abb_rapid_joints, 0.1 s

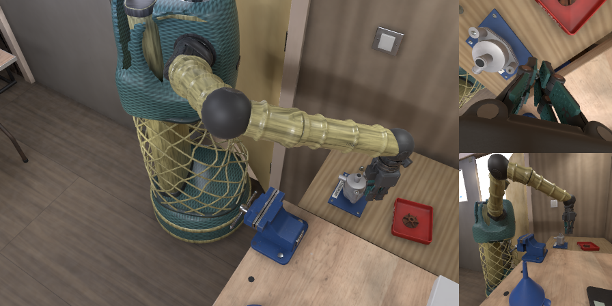R joints 140 52 25 99 -63 -67 -173, 732 -465 143, 1 0 -100, 29 -96 0, 8. Torso joints 611. Base. Camera 468 -1265 1199, -15 62 -77, 97 23 0
MoveAbsJ [140.5,52.0,25.3,98.8,-62.8,-66.9,-172.7], vmax, fine, tool0;
g_MoveTo 7.9;
Set_torso [610.9];
Set_base [0.0,0.0,0.0];

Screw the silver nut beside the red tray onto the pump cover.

MoveAbsJ [139.7,54.8,28.0,104.3,-67.2,-67.4,-173.1], vmax, fine, tool0;
g_MoveTo 0.1;
Set_torso [609.9];
